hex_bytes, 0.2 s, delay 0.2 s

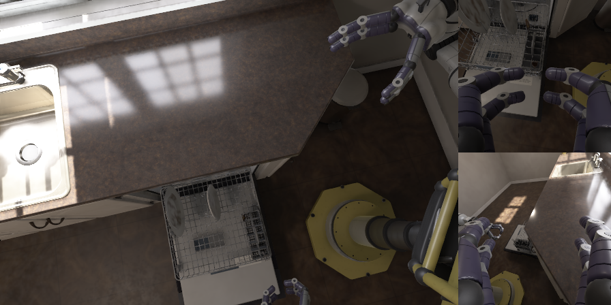R 393 759 429, -75 40 -53, -50 18 84, 202, tips 29 -117 235, 29 116 235, -29 116 235, -29 -116 235. L 227 1359 -319, -23 75 63, 94 0 34, 42, tips 30 34 210, 29 -34 210, -29 -34 211, -29 34 211. Camera 1892, 0 98 22, 100 0 0

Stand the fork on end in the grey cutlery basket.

done
